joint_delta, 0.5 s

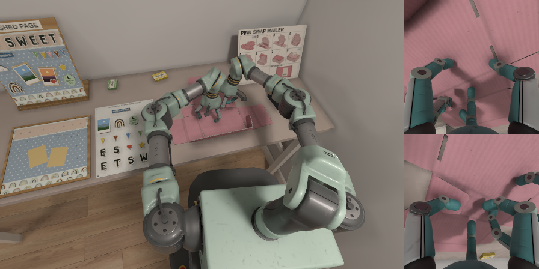R joints 90 8 -99 45 -101 94 87, 637 -46 26, -4 20 -98, -17 96 20, 44, tips 0 -31 134, 26 15 133, -26 15 132. L joints 82 10 -81 69 -138 114 121, 575 27 18, 0 -1 -100, -17 99 -1, 75, tips 0 45 147, 40 -23 147, -40 -24 147. Torso joints 266. Base. Camera -26 175 822, 52 -11 -85, -10 -99 7

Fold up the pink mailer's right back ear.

R564555488509515569428501t500499500i500500500m500500500 L485497495494492488505508t500503500i499492501m495499500 B500500500
